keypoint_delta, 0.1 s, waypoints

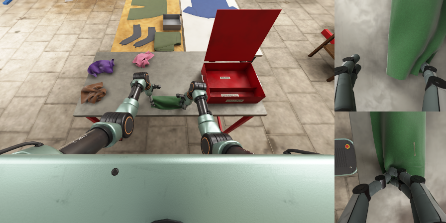R 106 756 434, -24 96 12, 3 -11 99, 0, tips 0 -7 146, 12 4 147, -12 6 147. L -99 748 505, 18 97 17, 2 17 -98, 124, tips 0 72 146, 12 -70 148, -12 -70 148. Base. Head 0 63. Camera 1637, 0 89 45, 100 0 0

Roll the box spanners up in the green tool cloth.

R501503499499500501499499501t500526484i500478488m500479489 L499504488504502520502492502t500495499i500505499m500505499 B501500500 E500500
